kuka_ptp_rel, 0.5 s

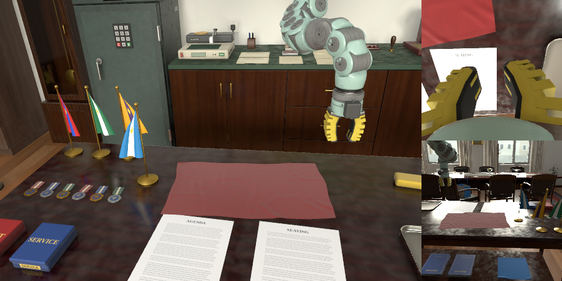R joints -42 5 28 21 55 -34 32, 582 90 251, 0 1 -100, -8 100 1, 27. Torso joints 860. Camera 1371 -83 631, -87 -18 -45, -18 98 -5

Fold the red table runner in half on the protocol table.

PTP_REL {A1 0.12, A2 -0.01, A3 -0.02, A4 0.07, A5 0.02, A6 -0.04, A7 0.11}
GRIP(25.8)
SET_torso({t1 -43.3})
